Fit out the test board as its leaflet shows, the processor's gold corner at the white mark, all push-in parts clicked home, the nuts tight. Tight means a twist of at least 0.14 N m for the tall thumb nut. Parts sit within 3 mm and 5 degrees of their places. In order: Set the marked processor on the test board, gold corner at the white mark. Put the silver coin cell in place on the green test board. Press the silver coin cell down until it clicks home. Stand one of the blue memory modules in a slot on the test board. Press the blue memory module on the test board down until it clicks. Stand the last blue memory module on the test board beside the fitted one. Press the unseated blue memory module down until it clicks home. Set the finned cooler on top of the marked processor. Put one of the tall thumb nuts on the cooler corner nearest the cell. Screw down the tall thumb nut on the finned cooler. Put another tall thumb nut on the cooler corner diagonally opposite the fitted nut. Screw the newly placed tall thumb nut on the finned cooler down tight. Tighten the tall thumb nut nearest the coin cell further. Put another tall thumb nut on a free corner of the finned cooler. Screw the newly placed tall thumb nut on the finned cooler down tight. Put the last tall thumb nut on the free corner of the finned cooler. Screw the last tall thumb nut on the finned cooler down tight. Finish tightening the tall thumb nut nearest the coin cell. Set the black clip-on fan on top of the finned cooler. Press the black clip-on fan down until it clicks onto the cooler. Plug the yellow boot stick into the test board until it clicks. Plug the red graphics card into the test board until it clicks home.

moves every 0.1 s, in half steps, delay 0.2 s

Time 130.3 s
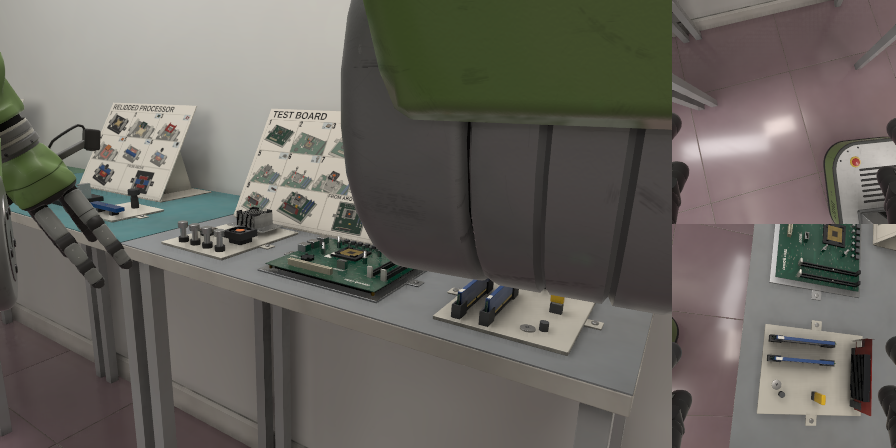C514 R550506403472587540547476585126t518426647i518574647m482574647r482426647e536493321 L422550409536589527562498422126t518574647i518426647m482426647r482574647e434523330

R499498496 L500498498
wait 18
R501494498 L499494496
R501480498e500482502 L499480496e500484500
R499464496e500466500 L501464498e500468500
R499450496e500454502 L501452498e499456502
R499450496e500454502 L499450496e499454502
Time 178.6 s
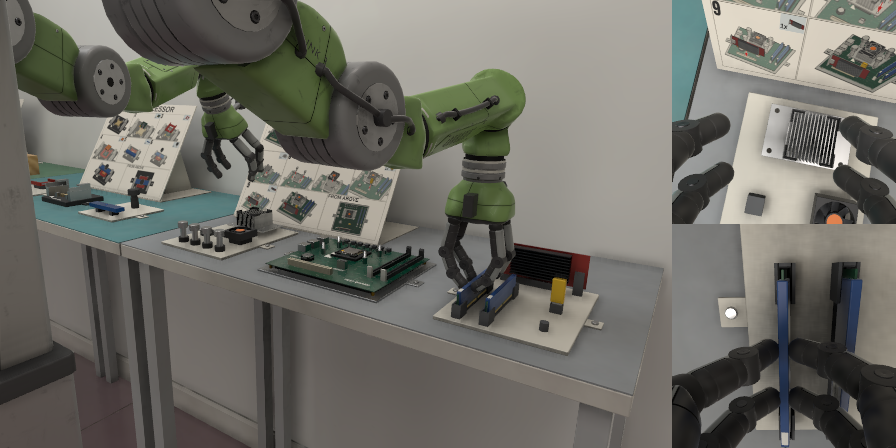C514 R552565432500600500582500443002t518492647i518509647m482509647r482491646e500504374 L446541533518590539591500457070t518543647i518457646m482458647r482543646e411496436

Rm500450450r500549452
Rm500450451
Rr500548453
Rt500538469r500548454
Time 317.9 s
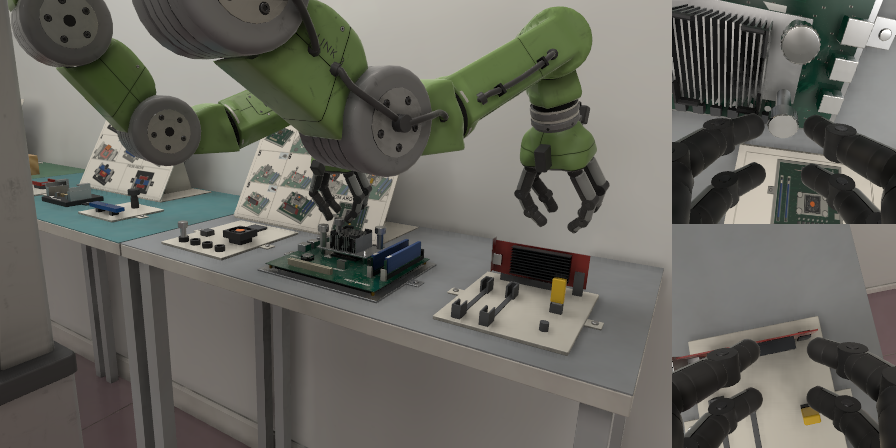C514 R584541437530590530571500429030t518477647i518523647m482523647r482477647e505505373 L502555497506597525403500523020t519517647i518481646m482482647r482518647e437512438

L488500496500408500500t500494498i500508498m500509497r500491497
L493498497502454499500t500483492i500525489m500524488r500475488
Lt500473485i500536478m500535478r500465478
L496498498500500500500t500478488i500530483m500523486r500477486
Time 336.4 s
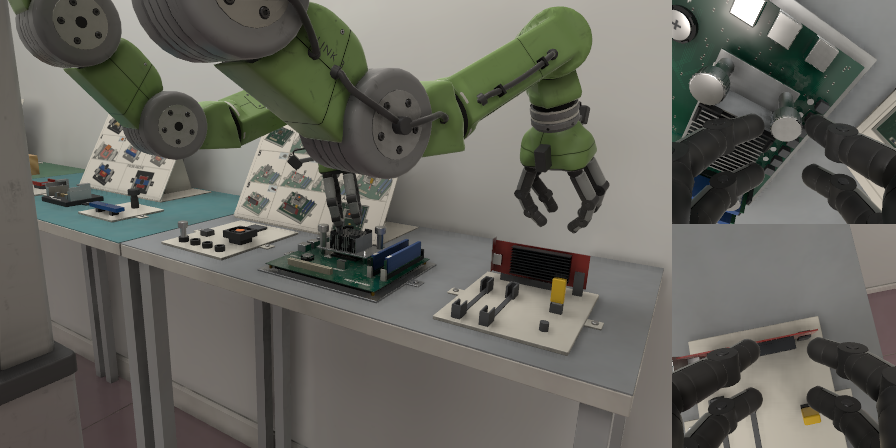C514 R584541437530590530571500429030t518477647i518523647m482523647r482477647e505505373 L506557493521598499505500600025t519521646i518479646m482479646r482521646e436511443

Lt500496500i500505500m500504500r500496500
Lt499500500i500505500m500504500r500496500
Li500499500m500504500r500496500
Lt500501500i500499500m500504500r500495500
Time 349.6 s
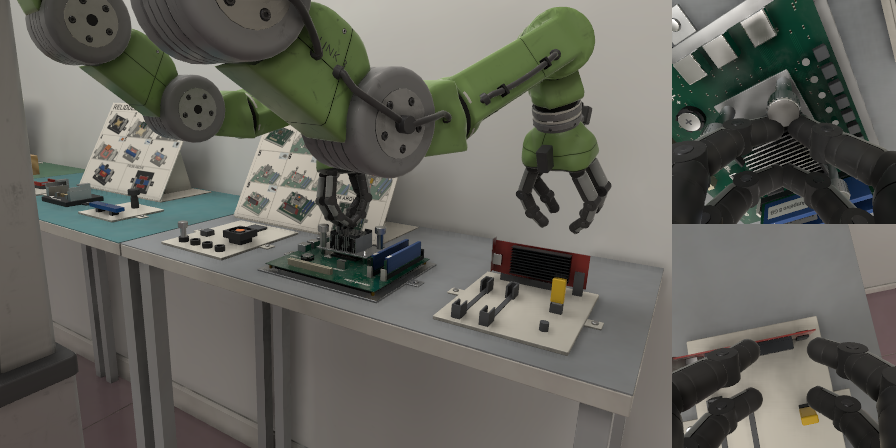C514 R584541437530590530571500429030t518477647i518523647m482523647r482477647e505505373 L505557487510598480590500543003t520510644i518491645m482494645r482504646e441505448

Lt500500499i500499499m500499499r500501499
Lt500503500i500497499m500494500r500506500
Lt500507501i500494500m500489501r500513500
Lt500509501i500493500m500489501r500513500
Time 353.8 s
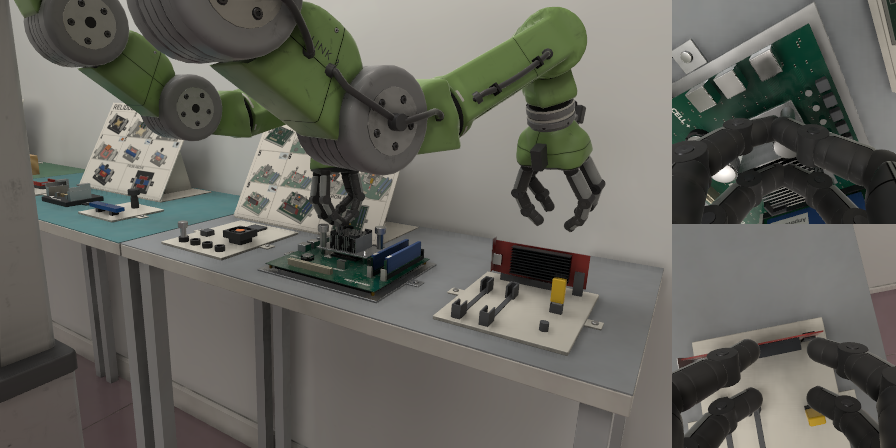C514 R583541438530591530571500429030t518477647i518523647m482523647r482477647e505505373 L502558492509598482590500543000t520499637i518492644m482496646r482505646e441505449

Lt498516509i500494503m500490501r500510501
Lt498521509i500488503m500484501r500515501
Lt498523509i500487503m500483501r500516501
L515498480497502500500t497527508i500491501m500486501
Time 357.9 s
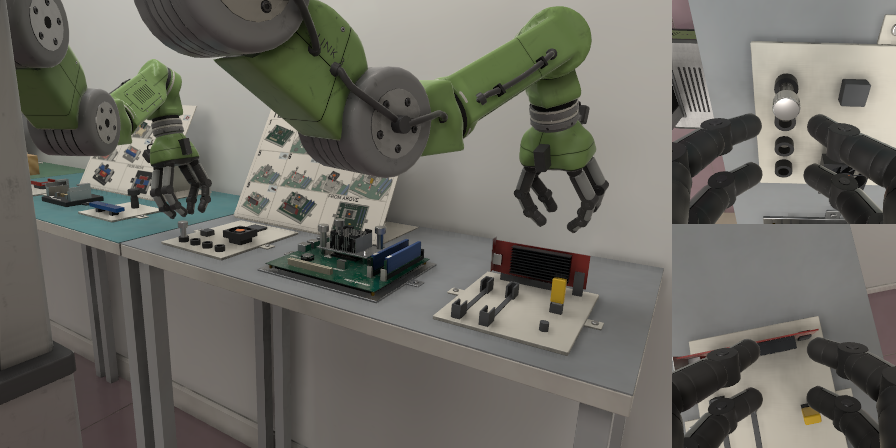C514 R583541437530590530571500429030t518477647i518523647m482523647r482477647e505505373 L424557506521597485558500582029t519522647i518478647m482478647r482522647e406510439

L500500500
hold
hold
hold
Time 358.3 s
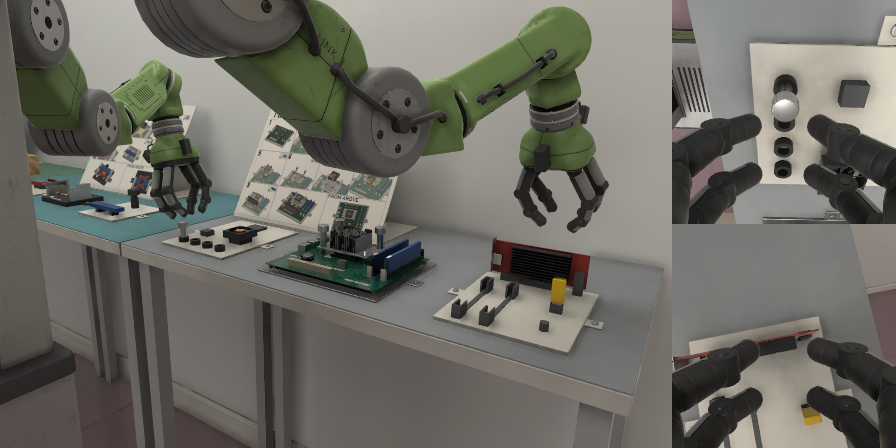C514 R584541437530590530571500429030t518477647i518523647m482523647r482477647e505505373 L424557506521597485557500582029t519522647i518478647m482478647r482522647e406510440

L500508497
R499498498 L500520497
L499524498502500499500
L499522498
L499512498
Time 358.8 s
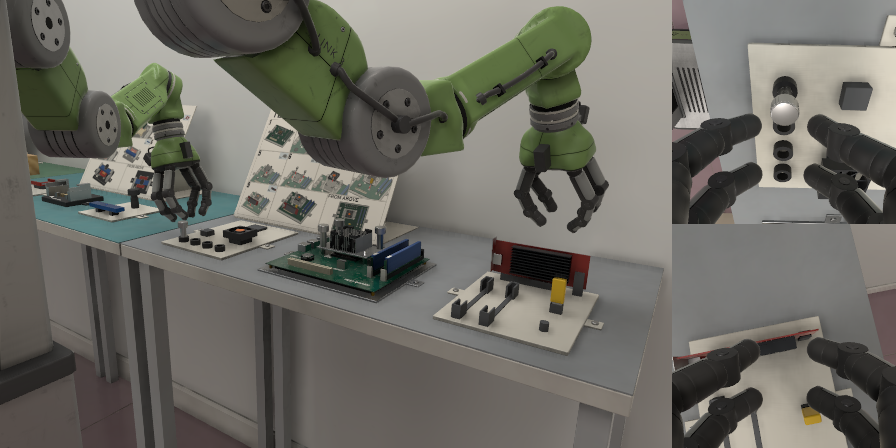C514 R583541437530590530571500429030t518477647i518523647m482523647r482477647e505505373 L425560506521597485558500582029t519522647i518478647m482478647r482522647e406512439

hold
hold
Lt500497500i500503500m500503500r500496500
Lt500494500i500505500m500506500r500494500
Li500505500
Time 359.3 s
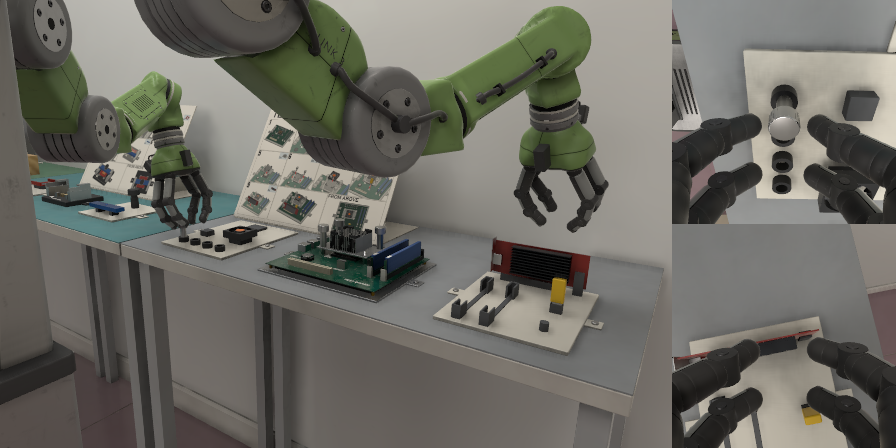C514 R583541437530590530571500429030t518477647i518523647m482523647r482477647e505505373 L425562506522597485557499582028t519522647i518478647m482478647r482522647e406512439

Lt500494500i500505500m500506500r500494500
Lt500494500i500505500m500506500r500494500
Lt500499500i500501500m500506500r500494500
Lm500506500r500494500
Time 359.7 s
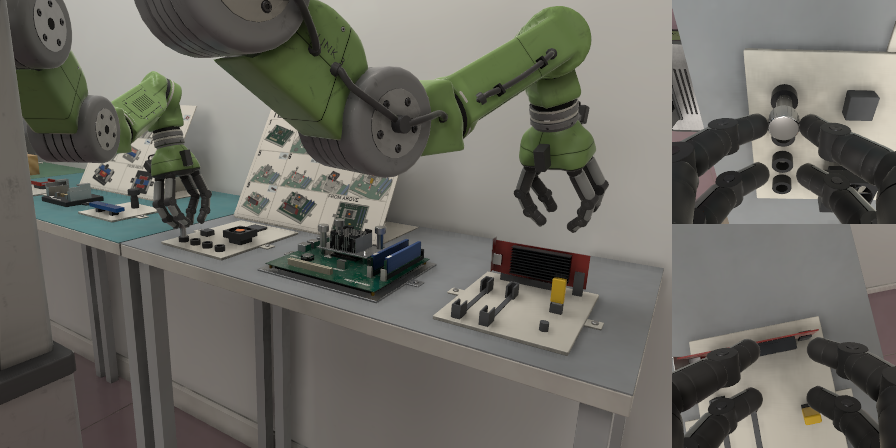C514 R583541437530590530571500429030t518477647i518523647m482523647r482477647e505505373 L425562506522597486557499582017t519516647i518482647m482484647r482515647e406512439

Lm500506499r500494499
Lm500506499r500494499
Lm500505500r500495500
Lt500496498i500505498m500503498r500497498
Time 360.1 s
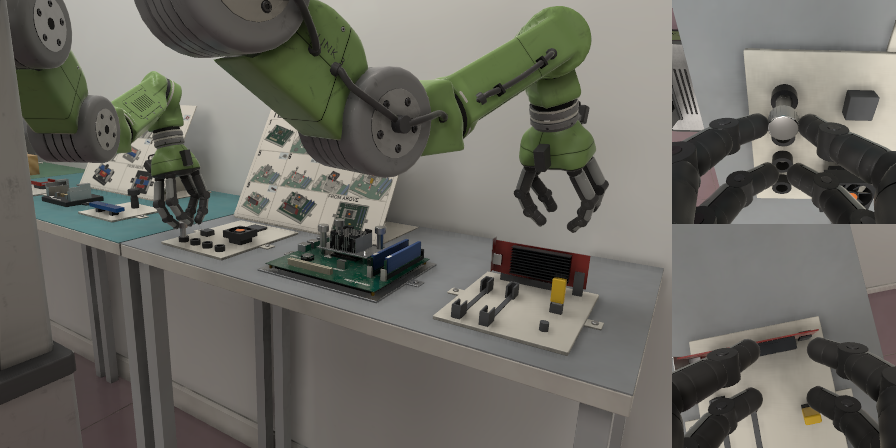C514 R583541437530590530571500429030t518477647i518523647m482523647r482477647e505505373 L425562506521597486557499582018t519516647i518482647m482491647r482508647e406512439

Lt500489496i500515495m500511494r500488494
Lt500483493i500523490m500520489r500480488
Lt500482492i500526488m500522488r500478487
hold
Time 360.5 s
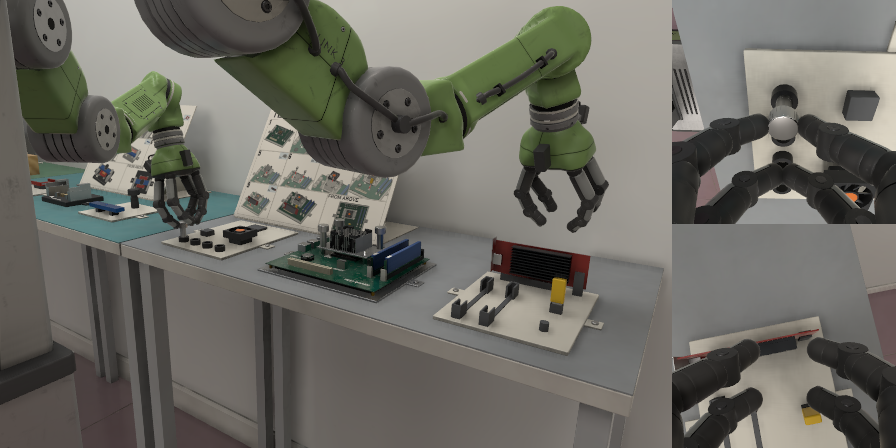C514 R583541437530590530571500429030t518477647i518523647m482523647r482477647e505505373 L425562506522597485557500582015t519515647i518484647m482494645r482505646e406512439

hold
L499482498
L499462498
L499438498
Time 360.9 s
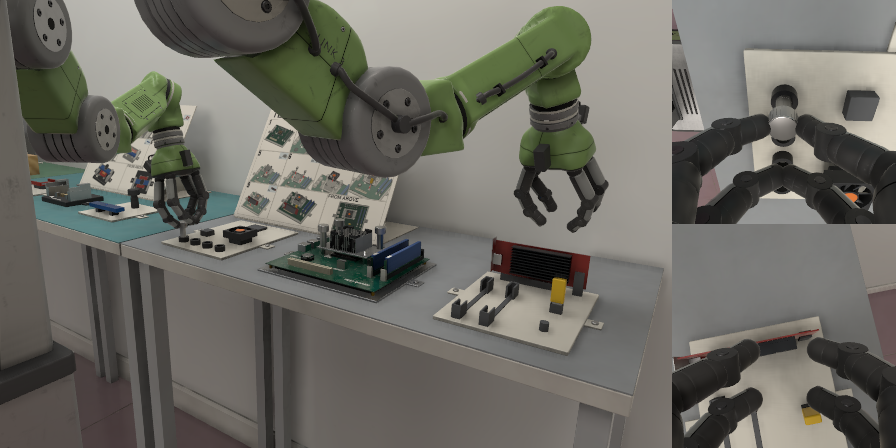C514 R583541437530590530571500429030t518477647i518523647m482523647r482477647e505505373 L425562506522597485557500582014t519514646i518484646m482495645r482505645e406512439

L507422495500496500500
L540426491500472500500
L577446484497446500500
L601472480497430500500
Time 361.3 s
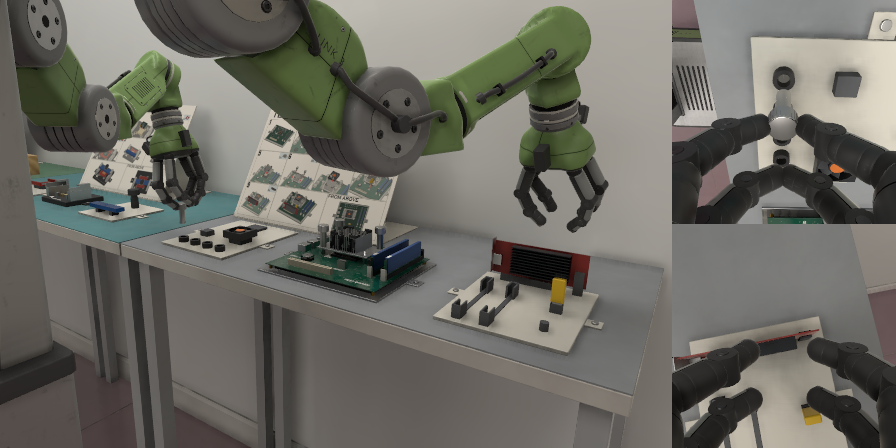C514 R583541437530590530571500429030t518477647i518523647m482523647r482477647e505505373 L426548506522597487554499584014t519514646i518484646m482495645r482505645e407507439

L613490476499422498500
L617498471499418498500
L617498468499416498500
L617498464499412498500
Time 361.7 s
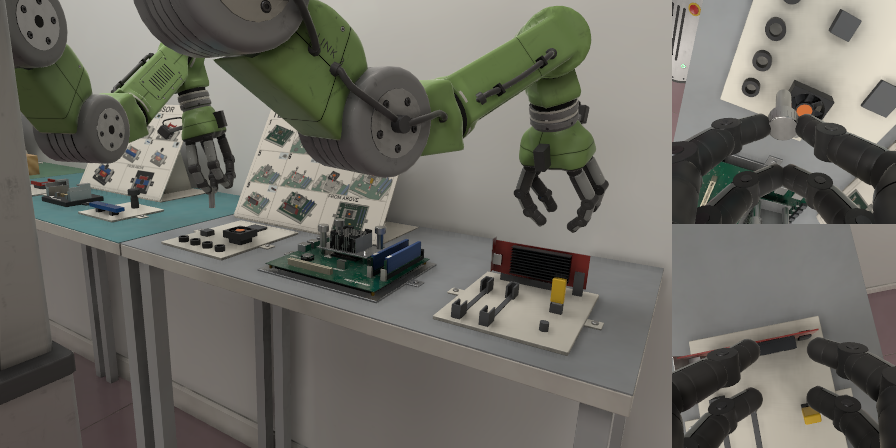C514 R584541437530590530571500429030t518477647i518523647m482523647r482477647e505505373 L448543502526597499504500600014t519514646i518484646m482495645r482505645e412516435

L613498459500412497500
L611498453500410497500
L611498448499410498500
L610498444499410498500
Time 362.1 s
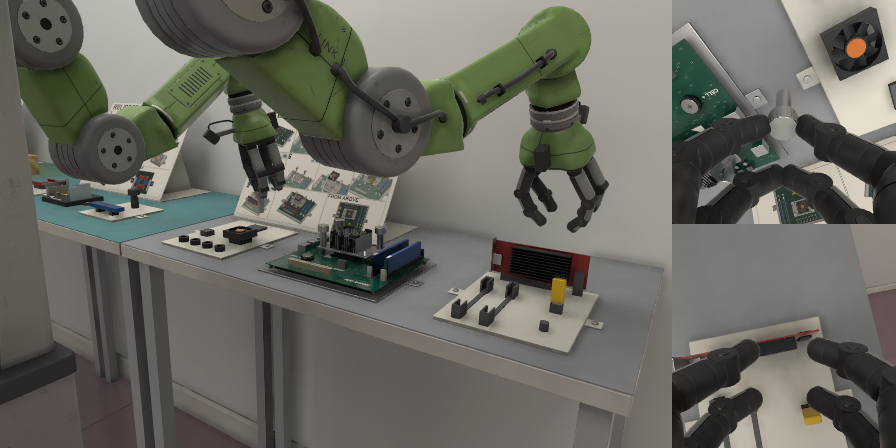C514 R584541437530590530571500429030t518477647i518523647m482523647r482477647e505505373 L473543494521597515444500583014t519514646i518484646m482495645r482505645e419519431

L607498444499408498500
L604498439500408497500
L597500436500412497500
L578516447499430498500
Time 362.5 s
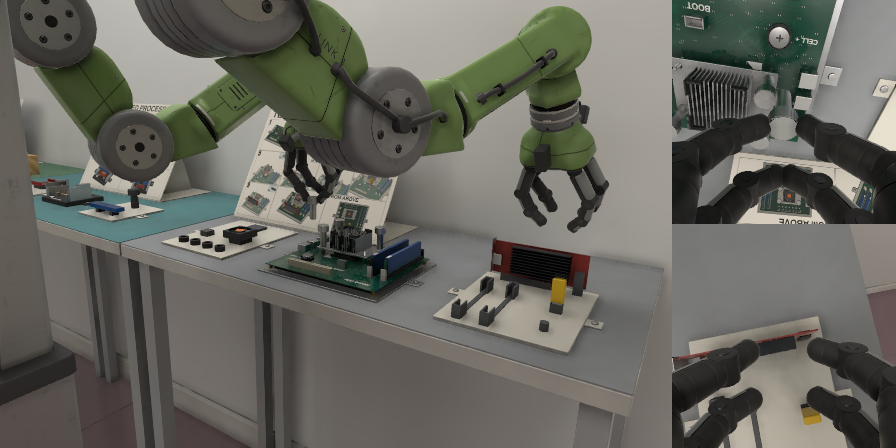C514 R584541437530590530571500429030t518477647i518523647m482523647r482477647e505505373 L497543483507597525404499529014t519514646i518484646m482495645r482505645e435515431

L552536463499450498500
L523544481500472497500
L504538495
L494522502498500497500
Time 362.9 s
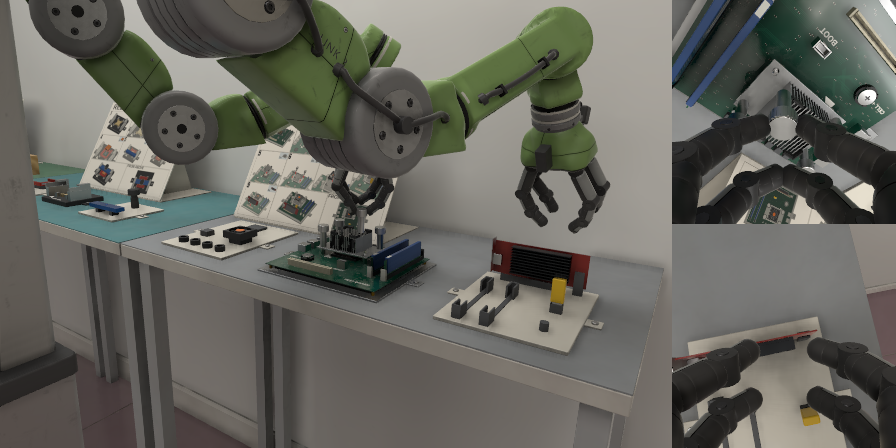C514 R584541437530590530571500429030t518477647i518523647m482523647r482477647e505505373 L511547474495596526401499486014t519514646i518484646m482495645r482505645e445510430

L493508500
hold
hold
hold
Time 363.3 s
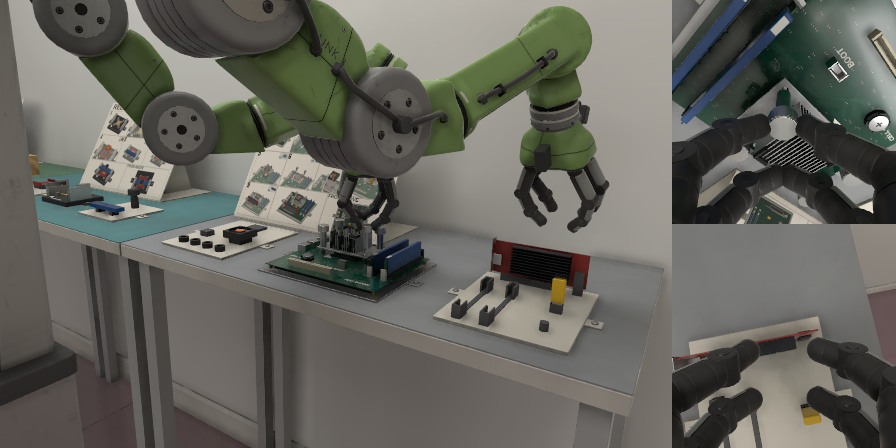C514 R584541437530590530571500429030t518477647i518523647m482523647r482477647e505505373 L512553473495597525402500481014t519514646i518484646m482495645r482505645e445511430

hold
L496498501
L494498502
hold
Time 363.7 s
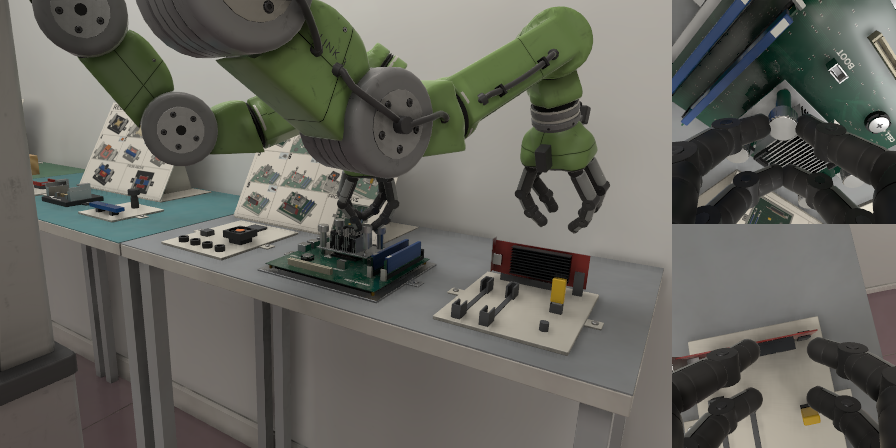C514 R584541437530591530571500429030t518477647i518523647m482523647r482477647e505505373 L512553473496597525402500482014t519514646i518484646m482495645r482505645e445511430

hold
hold
L498504501
L498510504
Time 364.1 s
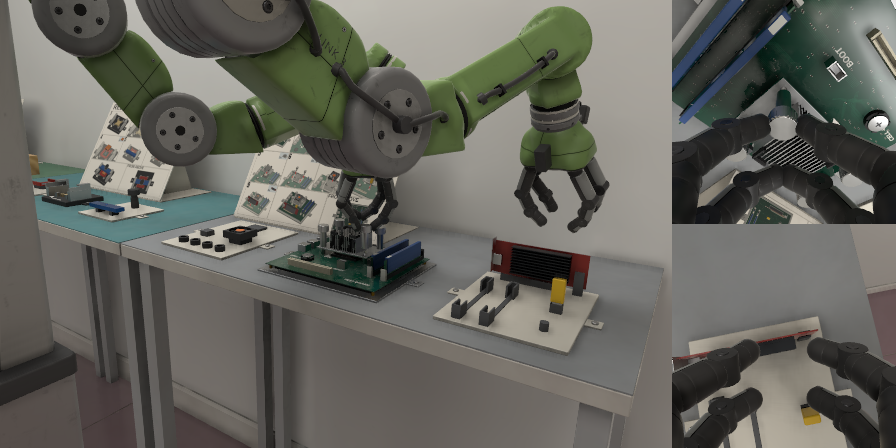C514 R584541437530590530571500429030t518477647i518523647m482523647r482477647e505505373 L512553473496597525402500482014t519514646i518484646m482495645r482505645e445511430

L498512504
L498512501
L497508500
hold
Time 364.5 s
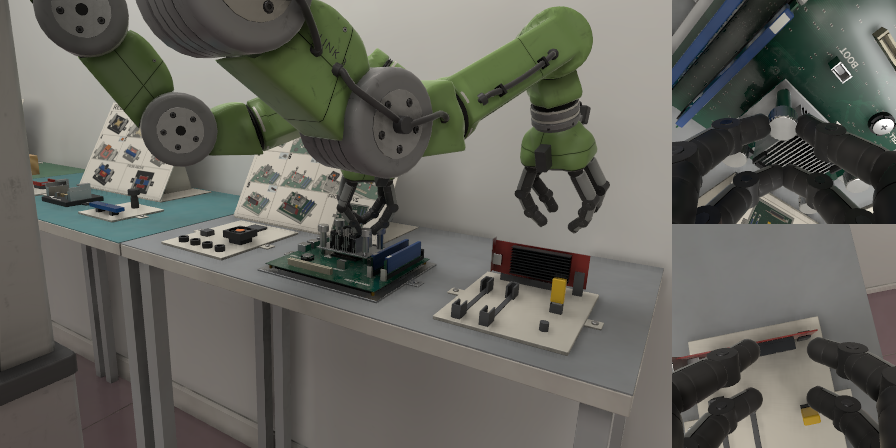C514 R584541437530590530571500429030t518477647i518523647m482523647r482477647e505505373 L512556474495597525402500482014t519514646i518484646m482495645r482505645e444511430

hold
hold
L503498500500550500500t499480490i500528485m500524485r500475485
L509496499500598500500t499478489i500531484m500527483r500473483
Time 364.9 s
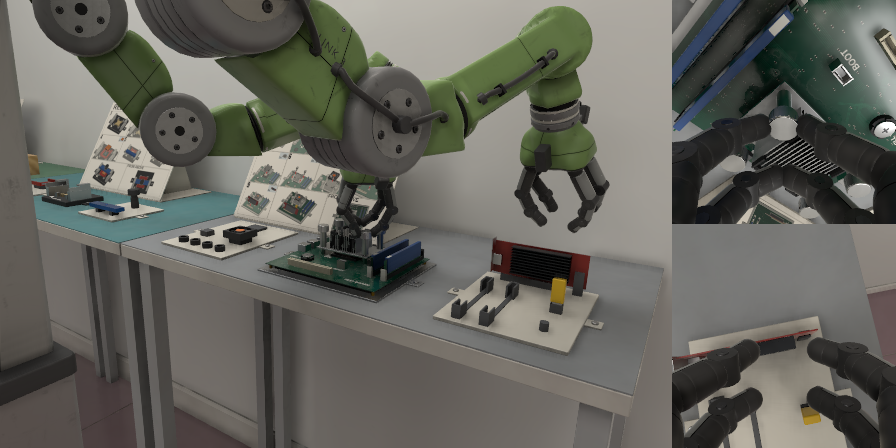C514 R584541437530590530571500429030t518477647i518523647m482523647r482477647e505505373 L512556474496597525402500482013t519514647i518484646m482495645r482505645e444511430

L509496496502618499500i500531483r500472482
L510496493502620499500i500532483
L509496491502620499500
L507496490500620500500
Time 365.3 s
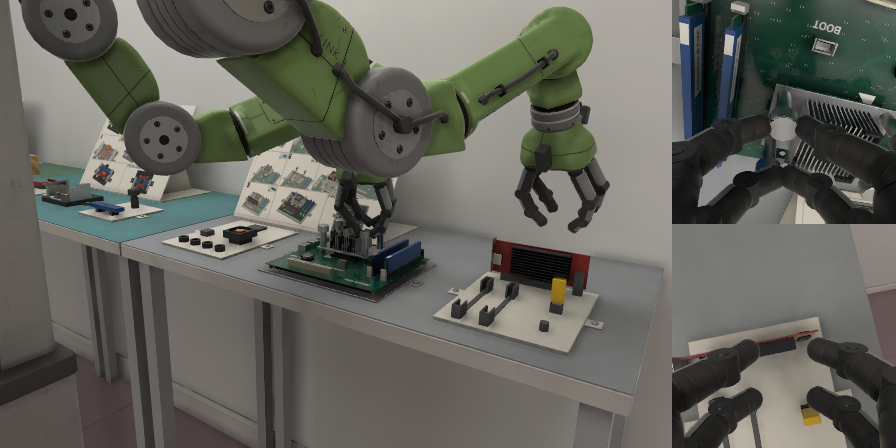C514 R584541437530591530571500429030t518477647i518523647m482523647r482477647e505505373 L515556473515597521418500557013t518514646i518485646m482495645r482505645e437515429

L504496488500622500500
L501496487500620500500
L498496487500620500500
L495496486500622500500
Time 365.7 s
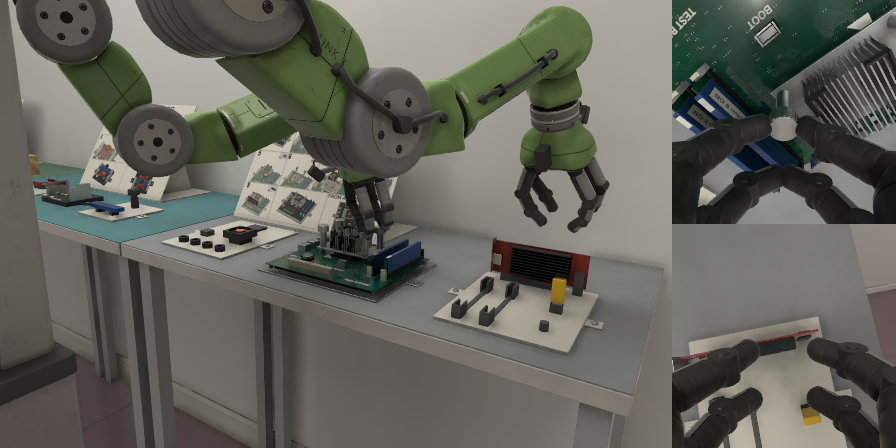C514 R584541437530590530571500429030t518477647i518523647m482523647r482477647e505505373 L517556470526597502493500600013t518514646i518485646m482495645r482505645e436515432

L491496487502622499500
L489496488502622499500
L487496492501620502500
L485496493501620502500
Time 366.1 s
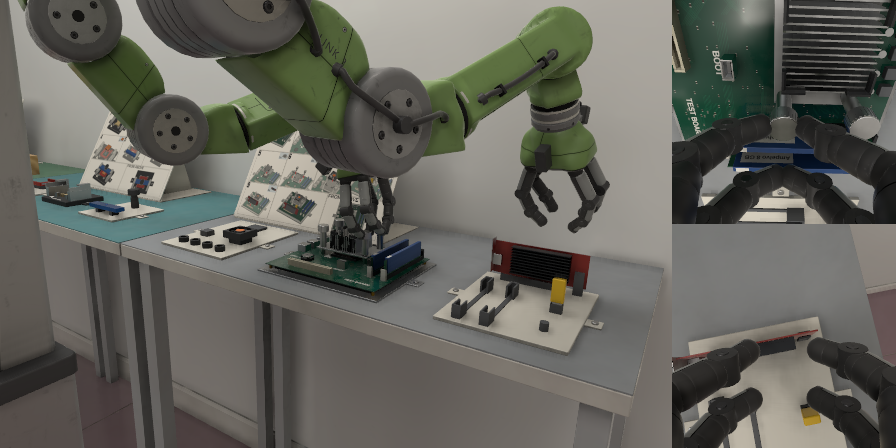C514 R584541437530590530571500429030t518477647i518523647m482523647r482477647e505505373 L516556467518597481574500567013t518514646i518485646m482495645r482505645e441510438

L485496496500622500500
L484496499500622500500
L484496502502620499500e539472507
L485496506502620499500t501483492i499525489m500521488r500478488e534476500
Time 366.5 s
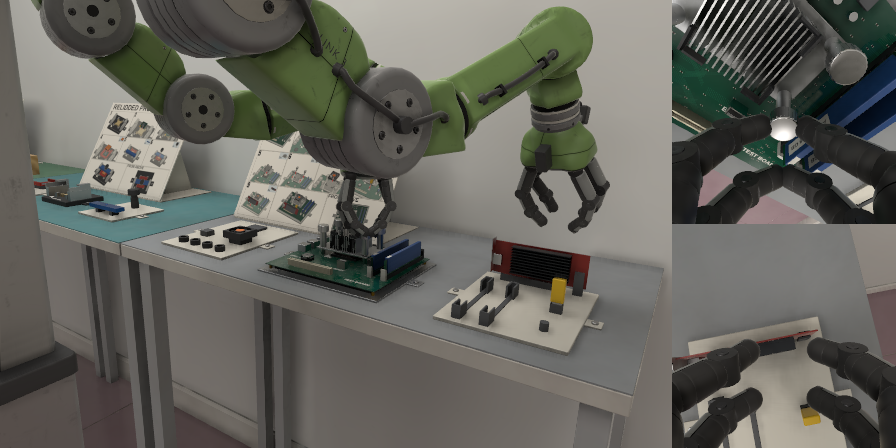C514 R584541437530590530571500429030t518477647i518523647m482523647r482477647e505505373 L513556466496597474599500485013t518514646i518485646m482495645r482505645e449503442

L487496509500622500500t500494498i500509497m500508497r500492497
L489496508500606500500t500501500i500499500m500499500r500501500
L494496502502524499500i500499500m500499500
L501496494502432499500t500501499i500498499m500499499r500501499
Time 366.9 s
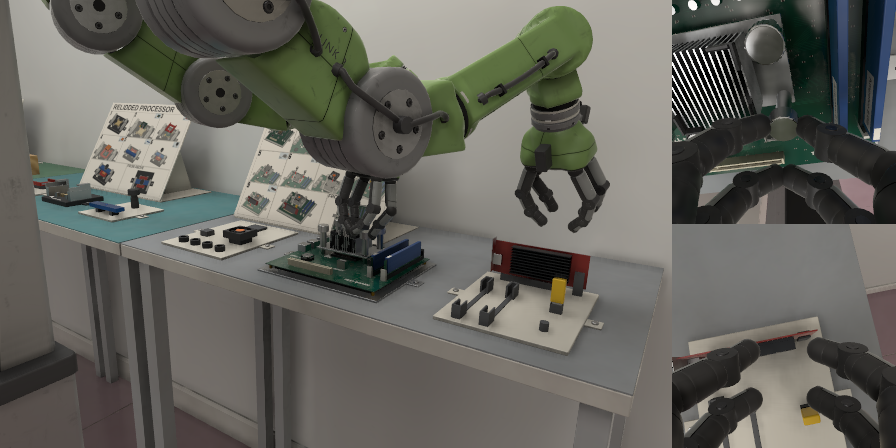C514 R584541437530590530571500429030t518477647i518523647m482523647r482477647e505505373 L510556467478597486554500416016t518515647i518484647m482494646r482506646e455498441

L507496493499388498500t500502499i500499499m500498499r500502499
L508496494499380498500t500505500i500495500m500493500r500507500
L508496497500380500500t500506500i500494500m500489501r500512501
L510498497500380500500t500503500i500496500m500489501r500512501
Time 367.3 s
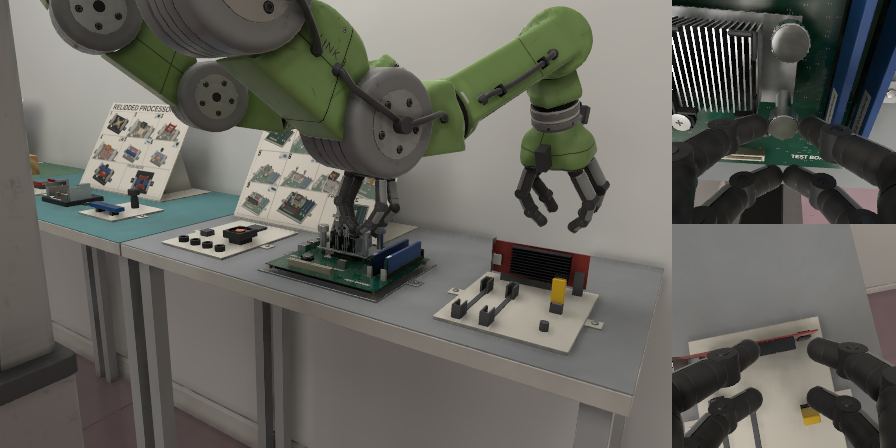C514 R584541437530591530571500429030t518477647i518523647m482523647r482477647e505505373 L512555466492597476594500467021t518518646i518481646m482491645r482509645e451502442

L510498500499380498500i500499500m500492501r500508501
L508498501499378498500i500502500
L506500505500378500500
L505500511500378500500r500501500
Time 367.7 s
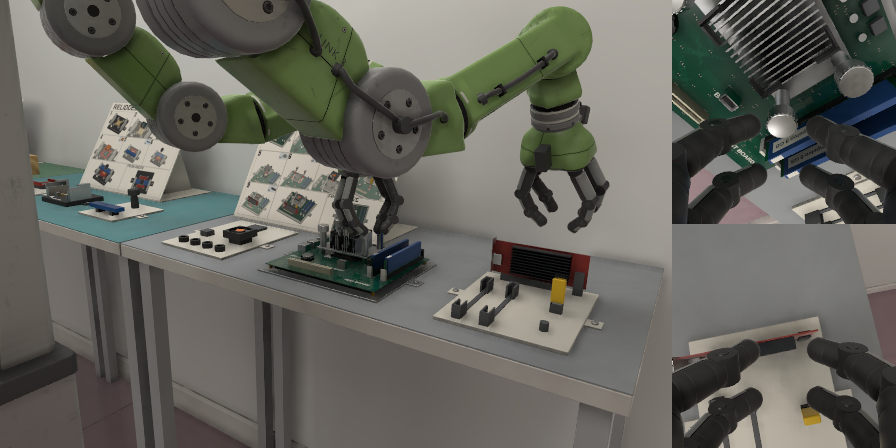C514 R584541437530590530571500429030t518477647i518523647m482523647r482477647e505505373 L515555466514597479585499552028t518521646i518478646m482480646r482520646e443509439

L504500512499378498500
L501498512499378498500
L498498511500380500500
L496498512500380500500
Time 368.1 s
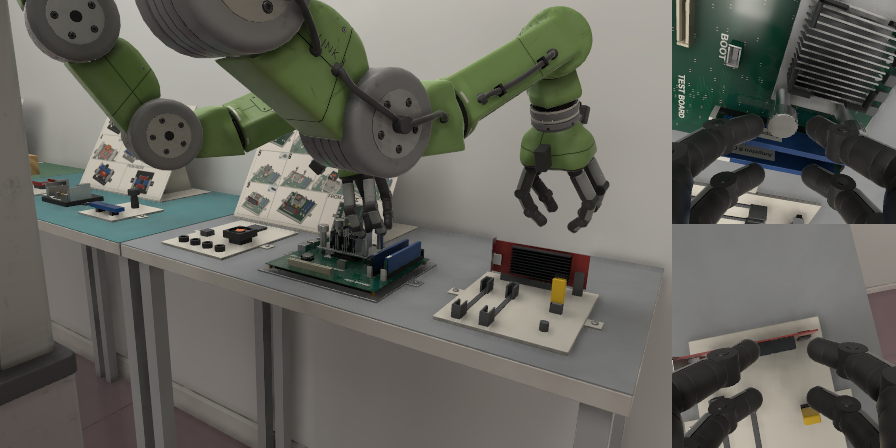C514 R584541437530590530571500429030t518477647i518523647m482523647r482477647e505505373 L517555469526597497513500599026t518521646i518479646m482479646r482520646e436514433

L493500510499380498500
L491498509499378498500t500498500i500502500m500502500r500498500
L489500508500378500500t500496500i500504500m500504500r500496500
L487502506500380500500t500496500i500504500r500496500
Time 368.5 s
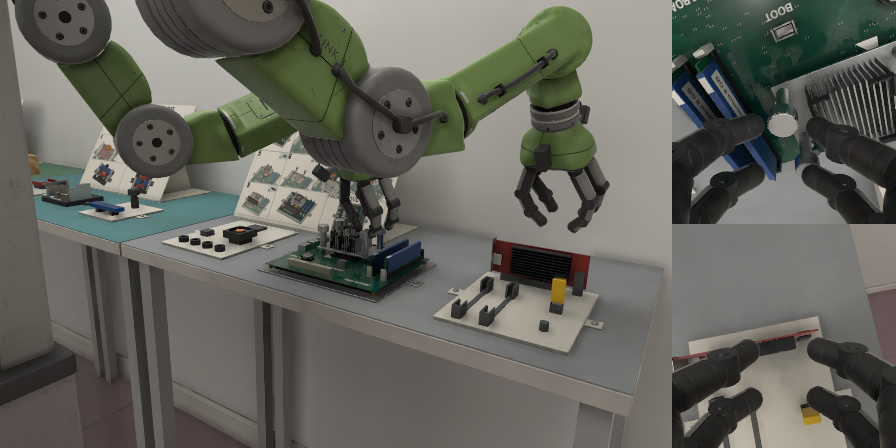C514 R584541437530590530571500429030t518477647i518523647m482523647r482477647e505505373 L516555472519597518431500572025t518521646i518479646m482480646r482520646e437515430

L484504502500380500500t500496500i500504500m500504500r500496500
L486502500500386500500t500499500
L490500500500428500500t500492497i500513495m500513495r500487495
L494498499t500484493i500524489m500523489r500477489
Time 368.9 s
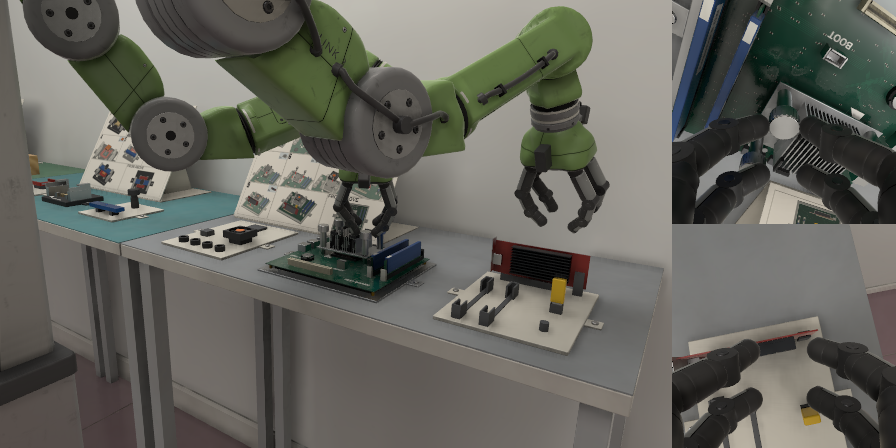C514 R584541437530590530571500429030t518477647i518523647m482523647r482477647e505505373 L513556474498597526400500492018t518517646i518483647m482484646r482516646e444512430

Lt500478490i500530484m500528485r500472485
Lm500519489r500480489
Lt501478490i500530484m500520489r500480489
Lt501479490
